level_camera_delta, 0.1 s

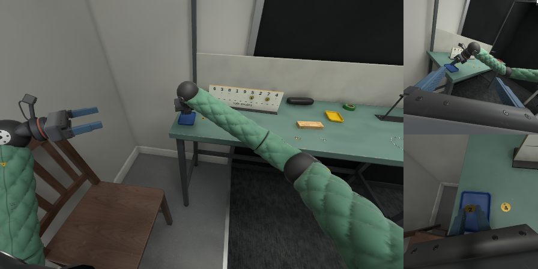R -75 491 734, -11 82 56, 98 0 20, 24. L -341 325 450, 85 7 53, 53 -12 -84, 110. Camera 543, 1 66 75, 100 -1 0

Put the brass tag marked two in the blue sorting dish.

R504516499497500499494 L500500500500500500500
